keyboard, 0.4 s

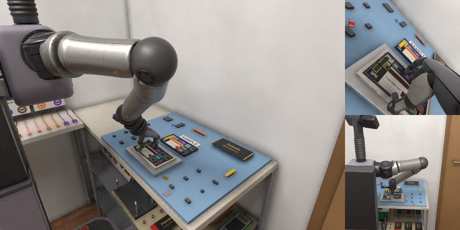R -104 438 683, -14 99 4, 77 8 63, 32, tips 13 9 92, 13 70 92, 5 37 60, -8 34 54. Base. Camera 486, -1 40 92, 100 2 0

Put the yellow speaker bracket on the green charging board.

> d4 r2 s1 thumb 0 -1 0 index 0 1 1 middle 0 0 1 ring 0 0 1
